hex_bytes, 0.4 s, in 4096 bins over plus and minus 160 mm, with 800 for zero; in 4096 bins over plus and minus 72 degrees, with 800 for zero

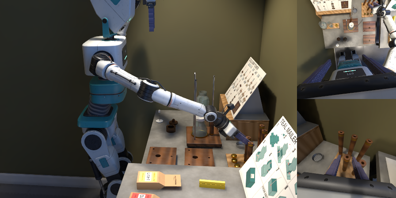R 460 711 1308, 76 64 10, 13 0 -99, 46. L 13 205 1706, 0 100 0, -5 0 -100, 128. Base. Camera 1555, -1 34 94, 100 3 0

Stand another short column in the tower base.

8088038057FD8087F9E62800800800800800800000800800800
